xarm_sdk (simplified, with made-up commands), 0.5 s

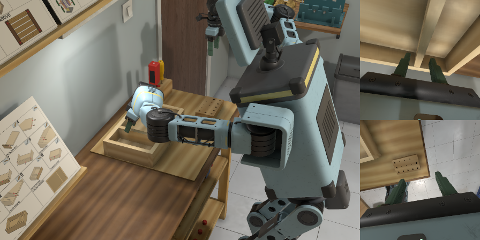R 436 -418 293, 0 0 -100, -1 -100 0, 70. L 645 33 101, 39 0 -92, 1 100 0, 45. Base. Camera -159 1442 1281, 31 -75 -58, -92 -38 0
right.set_servo_cartesian([436.4, -417.8, 292.6, -180.0, 0.0, -0.6])
right.set_gripper_position(540)
left.set_servo_cartesian([645.2, 33.3, 101.1, 179.7, 22.7, 179.4])
left.set_gripper_position(344)
base.move(0.0, 0.0, 0.0)

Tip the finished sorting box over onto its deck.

right.set_servo_cartesian([436.4, -417.7, 292.7, -180.0, 0.0, -0.6])
left.set_servo_cartesian([566.9, 89.9, 166.1, 179.9, 14.8, 179.4])
base.move(-0.2, 0.1, 0.0)
